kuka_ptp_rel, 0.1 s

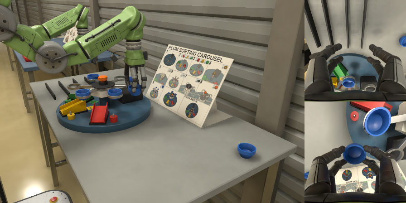R joints 6 -5 41 81 113 156 25, 485 -242 165, 1 0 -100, 15 99 0, 41, tips 18 -31 146, 18 26 146, -18 25 145, -18 -28 146. L joints 10 -22 64 70 122 146 -68, 449 259 164, 0 0 -100, 100 0 0, 66, tips 18 41 147, 18 -40 146, -18 -40 146, -18 41 147. Torso joints 808. Base. Camera 52 -1068 489, 49 78 -39, 85 -53 0

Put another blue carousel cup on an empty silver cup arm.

R: PTP_REL {A1 -3.17, A2 -5.67, A3 5.37, A4 0.67, A5 -1.49, A6 1.67, A7 3.58}
R: GRIP(26.3)
L: GRIP(65.5)
